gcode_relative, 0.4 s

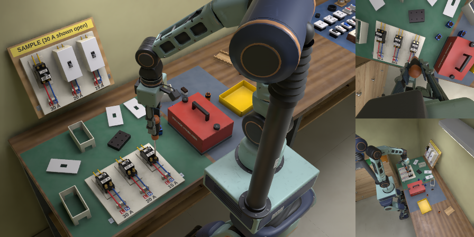R 320 185 1017, 0 0 -100, 55 -84 0, 32. Base. Camera -399 664 1920, 55 -44 -71, -62 -79 1

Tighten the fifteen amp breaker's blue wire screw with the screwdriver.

G91 G1 X0.3 Y2.7 Z-0.1 A0.1 B-0.6 C-32.4 S0.0
